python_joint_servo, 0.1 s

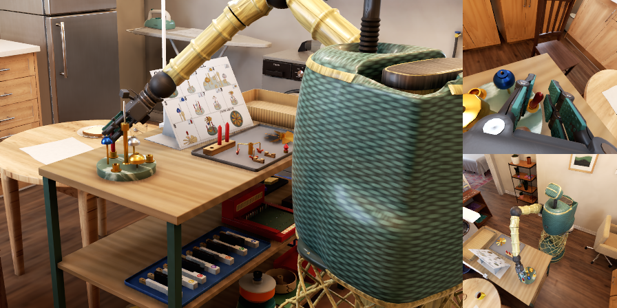R joints 124 -5 31 86 60 -12 77, 862 249 112, 34 66 -67, 89 -46 0, 28. Torso joints 587. Base. Camera -852 1111 708, 74 -59 -33, -62 -79 2
arm.servo_j([2.166, -0.093, 0.545, 1.497, 1.041, -0.207, 1.346])
arm.gripper.move(0.028)
torso.move(0.587)
base.move(0.000, 0.000, 0.000)

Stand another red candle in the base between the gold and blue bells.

arm.servo_j([2.170, -0.086, 0.548, 1.507, 1.040, -0.204, 1.342])
arm.gripper.move(0.032)
